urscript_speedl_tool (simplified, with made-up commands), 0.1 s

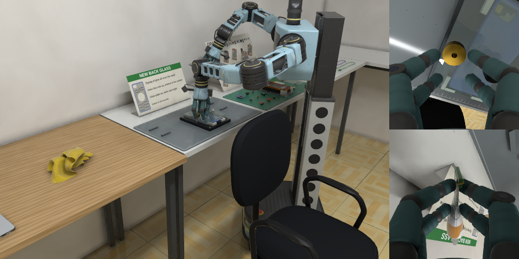R 55 533 1877, -46 88 -10, 29 4 -96, 0, tips 19 -4 129, 19 9 129, -19 13 129, -19 -11 130. L 30 632 1504, 0 100 0, 32 0 95, 32, tips 18 24 131, 19 -24 131, -19 -23 131, -19 24 131. Base. Camera 685, 0 43 90, 100 0 0

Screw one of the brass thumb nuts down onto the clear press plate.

right: speedl(in_tool([0.000, 0.000, 0.000, 0.00, 0.00, 0.00]), a=5)
right: rq_move(255)
right: set_thumb([0.000, 0.000, 0.000])
right: set_index([0.000, 0.000, 0.000])
right: set_middle([0.000, 0.000, 0.000])
right: set_ring([0.000, 0.000, 0.000])
left: speedl(in_tool([0.001, -0.001, 0.005, 0.00, 0.00, 0.00]), a=5)
left: rq_move(180)
left: set_thumb([0.000, 0.000, 0.000])
left: set_index([0.000, 0.000, 0.000])
left: set_middle([0.000, 0.000, 0.000])
left: set_ring([0.000, 0.000, 0.000])
set_base([0.000, 0.000, 0.00])
